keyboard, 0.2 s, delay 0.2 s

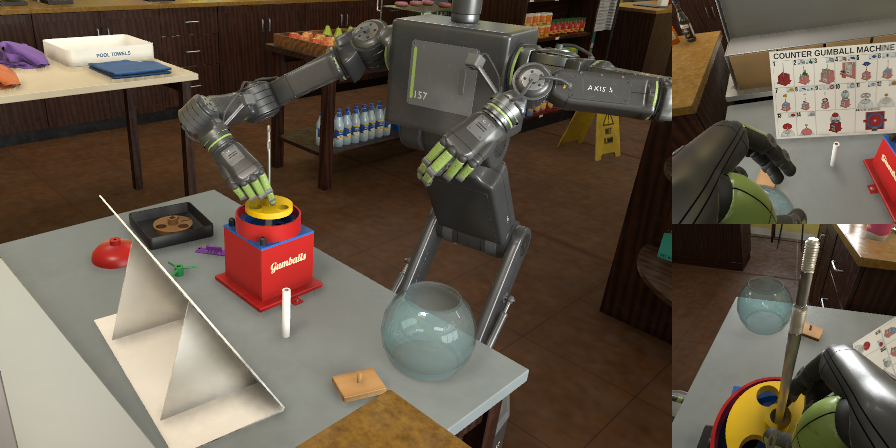R -120 510 1196, 44 87 23, 48 -1 -88, 10, tips 15 29 124, 15 62 125, 6 45 63, -10 42 56, -22 42 51. L 192 379 1034, -40 86 31, 61 0 79, 31, tips 15 -24 124, 23 -69 125, 6 -70 125, -10 -40 66, -21 -39 59. Base. Camera 722, 2 43 90, 100 -5 0

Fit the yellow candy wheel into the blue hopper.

R> f4 x10
